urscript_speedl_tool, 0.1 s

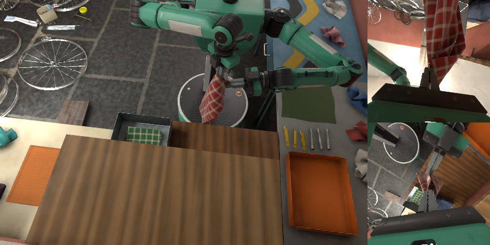R 125 747 594, 0 100 0, 60 0 -80, 2. L 169 832 612, -99 15 -1, 1 0 -100, 2. Base. Camera 1277, -1 88 47, 100 1 0

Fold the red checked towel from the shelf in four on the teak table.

speedl(in_tool([-0.001, -0.003, -0.044, 0.01, 0.02, 0.02]), a=5) # right
rq_move(228) # right
speedl(in_tool([-0.039, 0.007, -0.017, 0.00, 0.00, 0.00]), a=5) # left
rq_move(255) # left
set_base([0.000, 0.000, 0.00])
